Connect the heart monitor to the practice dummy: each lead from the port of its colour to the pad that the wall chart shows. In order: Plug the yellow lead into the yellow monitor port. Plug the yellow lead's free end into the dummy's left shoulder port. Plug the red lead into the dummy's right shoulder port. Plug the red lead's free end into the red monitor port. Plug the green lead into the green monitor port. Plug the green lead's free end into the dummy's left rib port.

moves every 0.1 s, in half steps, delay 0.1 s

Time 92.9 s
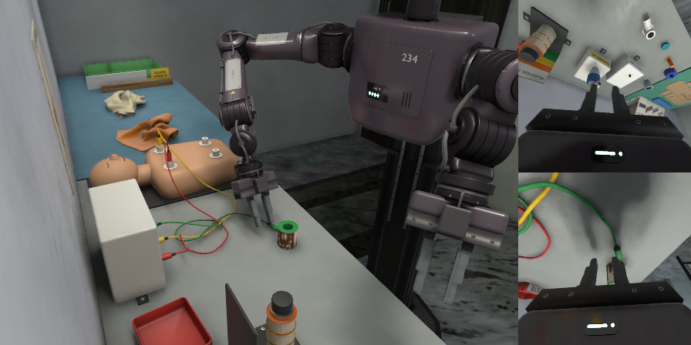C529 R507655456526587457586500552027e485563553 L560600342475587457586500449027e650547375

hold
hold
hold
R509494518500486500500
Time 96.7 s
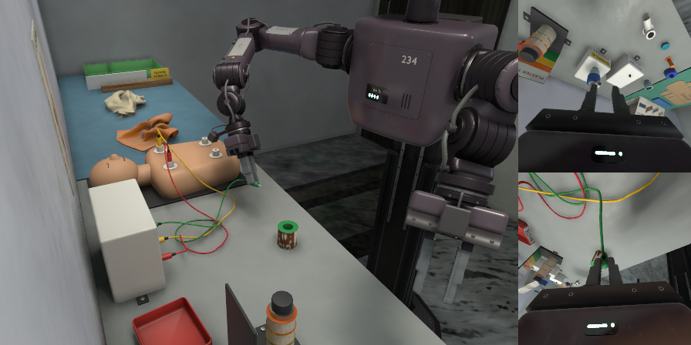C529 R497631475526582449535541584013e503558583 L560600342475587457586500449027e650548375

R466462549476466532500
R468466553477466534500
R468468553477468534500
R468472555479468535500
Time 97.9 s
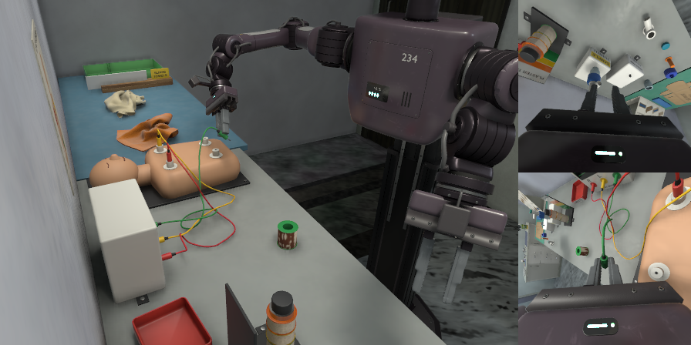C529 R476614513507566425433559546013e538559603 L560600342475587457586500449027e650547375

R470490567484474544500e523494506
R468490570484476546500
R465490575486476546500
R464494577488478545500
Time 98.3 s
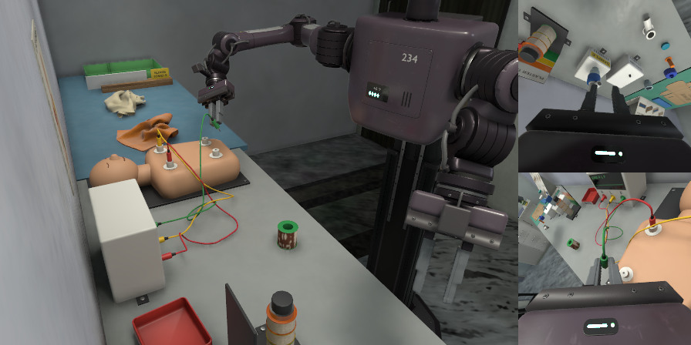C529 R469612528501558419410536525013e543556604 L560600342475587457586500449027e650547375

R462508576490480545500
R463524573491482542500
R473538556493486533500e476500495
R485548534496492522500
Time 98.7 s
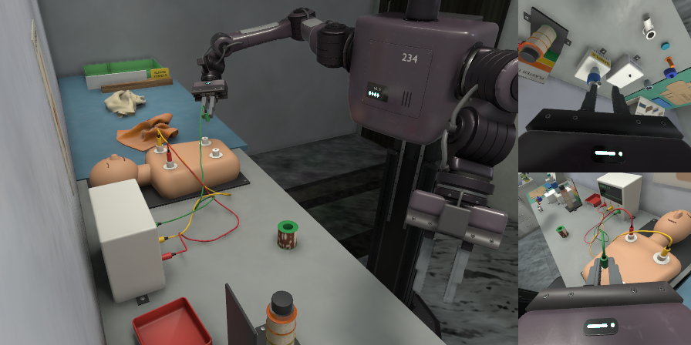C529 R460615545496552415401507509013e539553603 L560600342475587457586500449027e650547375

R494544514497496511500
R499534504
R502518501501500502500
hold
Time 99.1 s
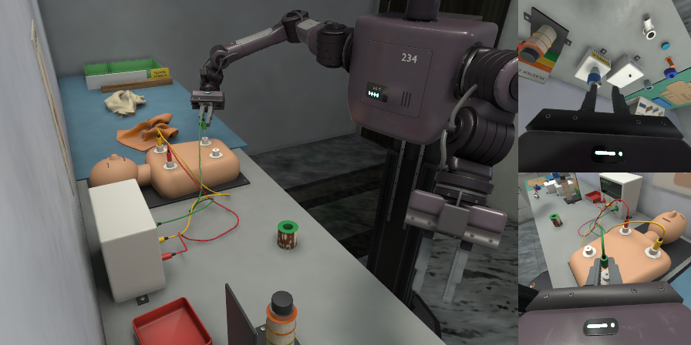C529 R458624548495550413400500506013e537555602 L560600342475587457586500449027e650547375

hold
hold
R502498499
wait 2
R503498497
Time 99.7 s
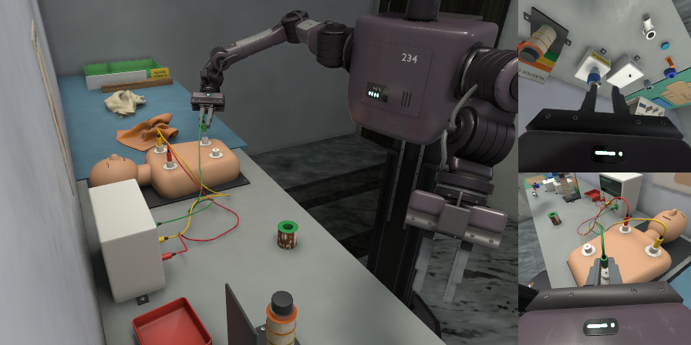C529 R458625548494550414400499506013e537555602 L560600342475587457586500449027e650547375

hold
hold
R502496501
hold
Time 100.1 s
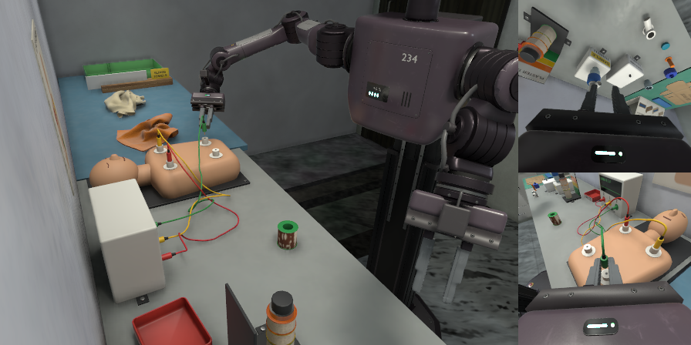C529 R458624547494550414400499506013e537555602 L560600342475587457586500449027e650547375

R502500501
R501504504
R501508504
R501508504
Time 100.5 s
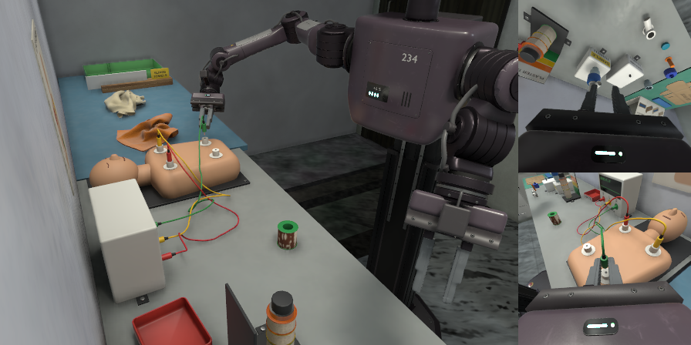C529 R458625548494550414400499506013e536555602 L560600342475587457586500449027e650547375

R501508504
R502508501
R504508501
R502508501
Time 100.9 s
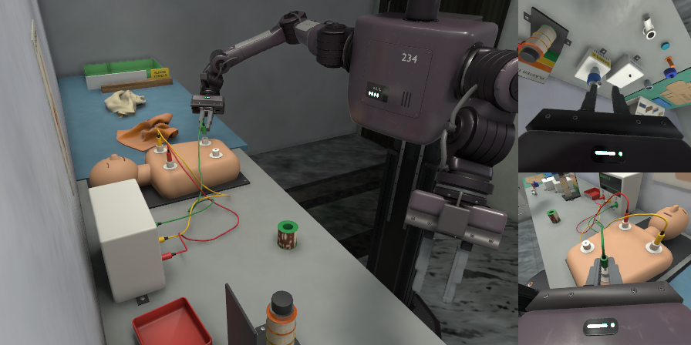C529 R458628548494550413400499506013e535555602 L560600342475587457586500449027e650547375

R502508499
R502508499
R502510499
R502510499
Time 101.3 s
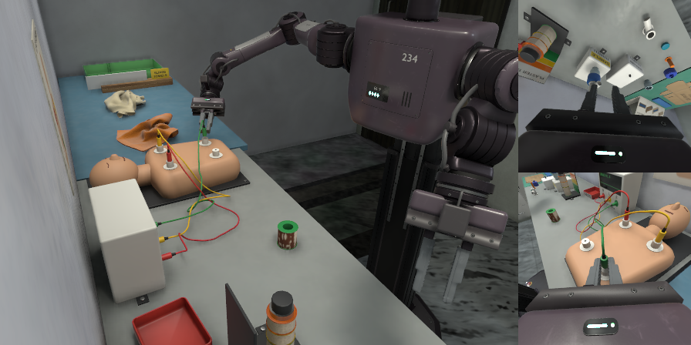C529 R458630548494550413400499506013e535556602 L560600342475587457586500449027e650547375

R502510499
R502512499
R502514499
R502516499
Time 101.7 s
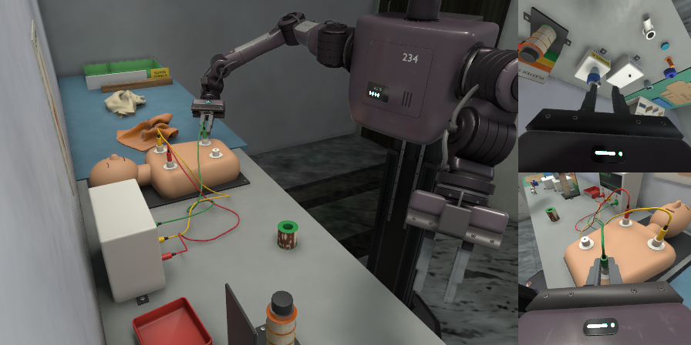C529 R458632548494549413400499506013e534556602 L560600342475587457586500449027e650547375

R502514499
R502518499
R502520499
hold
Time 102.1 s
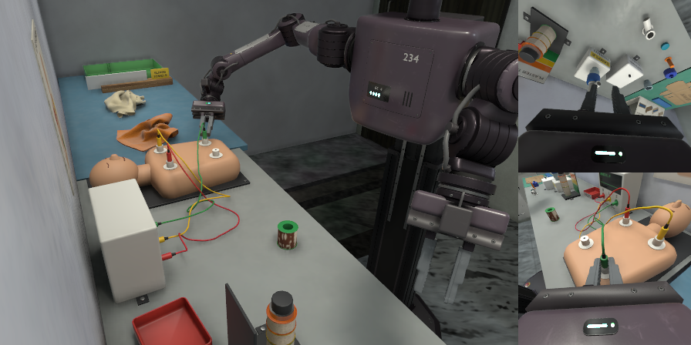C529 R458632548494548412400499506014e533557601 L561600342475587457586500449027e650547374

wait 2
R502510499
R502504499
R502500499
R502494499
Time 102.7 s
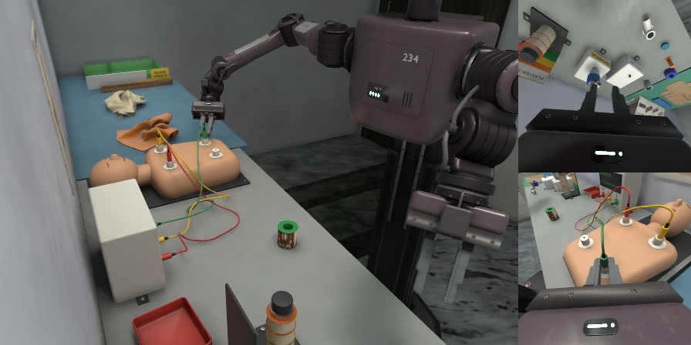C529 R458632548494549413400499506013e534557602 L560600342475587457586500449027e650547374

hold
hold
hold
hold
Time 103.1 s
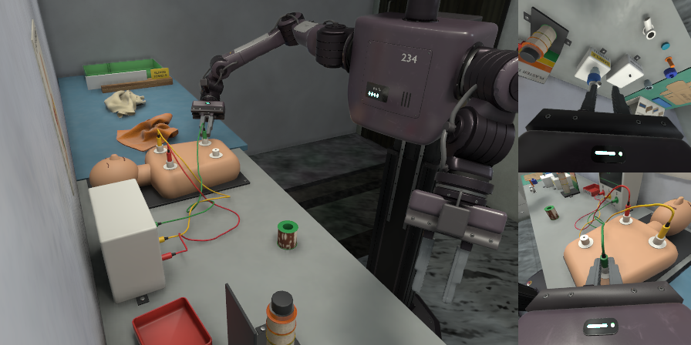C529 R458632548495550414400500506013e534556602 L560599342475587457586500449027e650547375

R504498499500500500500
hold
hold
hold
R504498501500500500514
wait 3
R502498499
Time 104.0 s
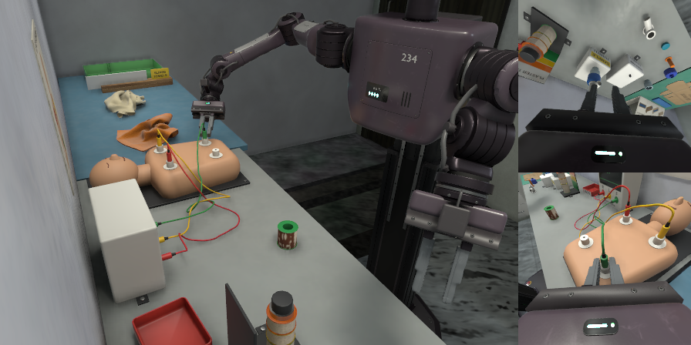C529 R458632548494550414400500506027e534556602 L560600342475587457586500449027e650547375

hold
R502498501500500500513
R504488513
R506472527
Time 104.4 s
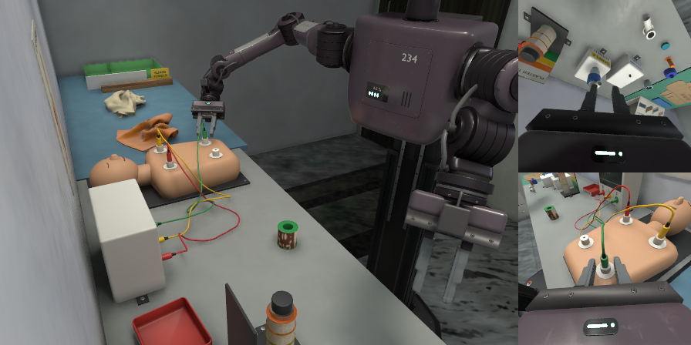C529 R458632549495550414400500506040e534555602 L560600342475587457586500449027e650547375

R509456539
R513442546
R520430548498500501500
R524422545
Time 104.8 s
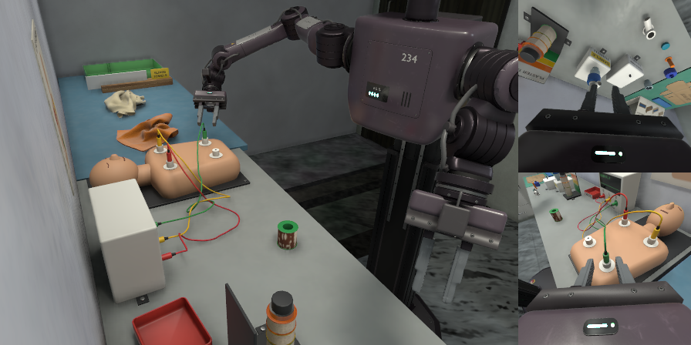C529 R460624556494550414400500506040e537550602 L560600342475587457586500449027e650547375

R523422537
R523428531
R522436525
R521444521
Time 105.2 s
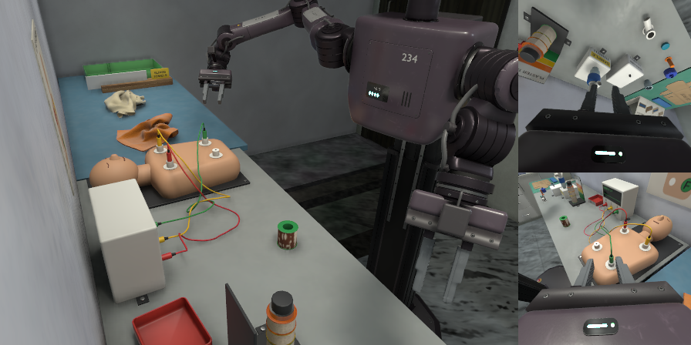C529 R465606566494550414400500507040e545538602 L560600342475587457586500449027e650547374

R519454515
R516464512
R510478507
hold
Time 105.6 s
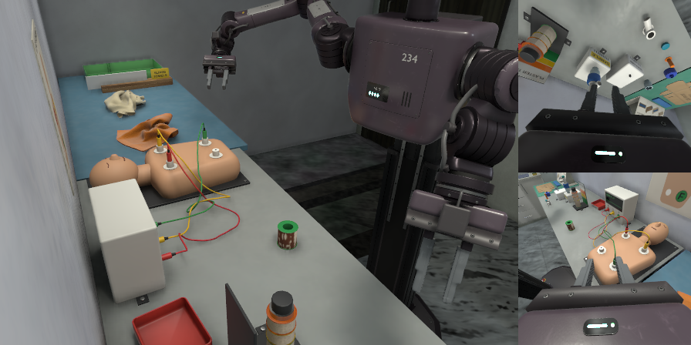C529 R468596569494550414400500507040e548533601 L560600342475587457586500449027e650547374

hold
hold
hold
hold
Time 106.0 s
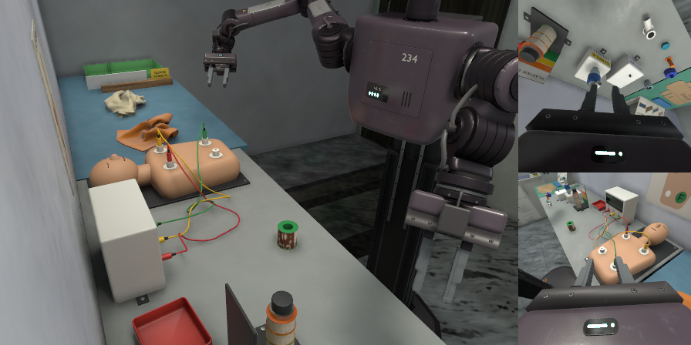C529 R468596569494550413400500506040e548533601 L560600342475587457586500449027e650547374

hold
hold
hold
hold
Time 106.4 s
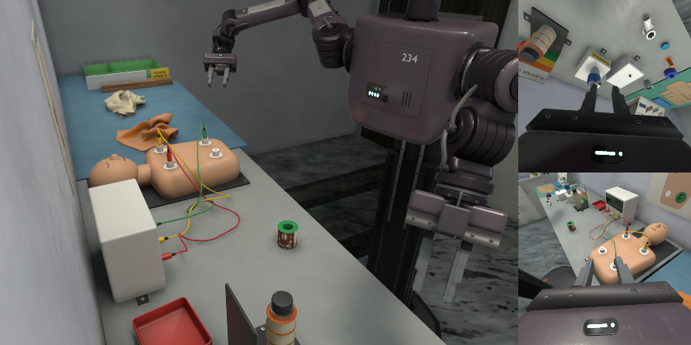C529 R468596569494550413400500506040e548533601 L560600342475587457586500449027e650547374

hold
hold
hold
hold
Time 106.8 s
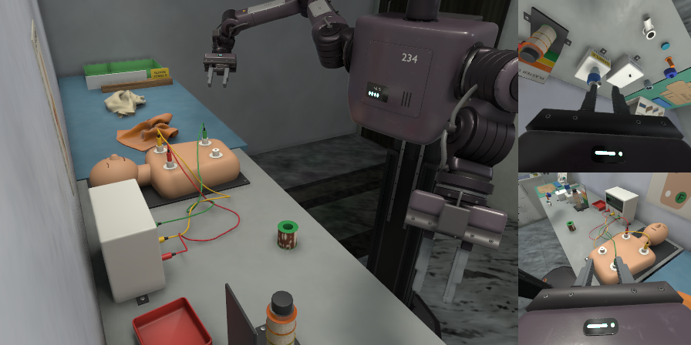C529 R468596569494550413400500506040e548533601 L560600342475587457586500449027e650547374

done
